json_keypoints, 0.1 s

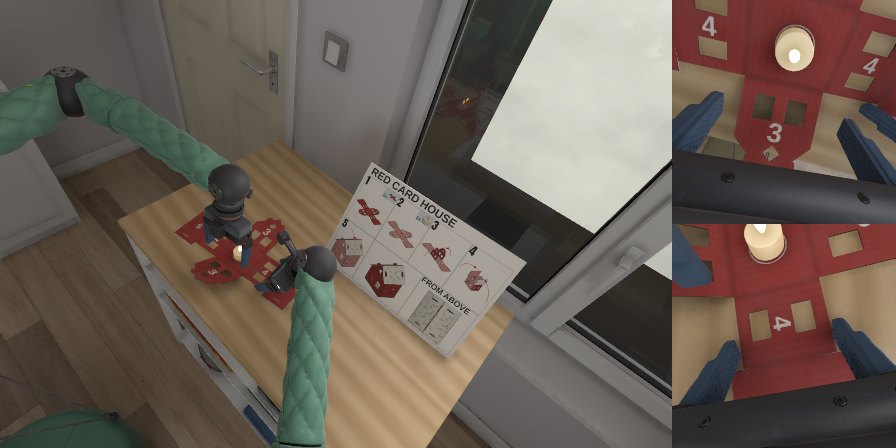R 766 -40 16, -19 59 -79, 95 31 0, 89. L 690 52 72, -16 -6 -99, 30 -95 0, 110. Camera 486 -501 864, 47 45 -76, 78 -61 12
{"right": {"points": [788.5, -110.7, 109.9, 713.9, -56.8, 15.6, 817.5, -23.4, 15.6]}, "left": {"points": [709.3, 58.7, 190.2, 709.8, -10.0, 72.2, 670.4, 113.9, 71.6]}}

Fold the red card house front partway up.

{"right": {"points": [788.2, -110.1, 108.2, 716.4, -55.5, 13.8, 814.5, -23.8, 13.7]}, "left": {"points": [746.6, 69.7, 189.2, 749.7, 2.1, 70.7, 710.1, 125.9, 70.3]}}
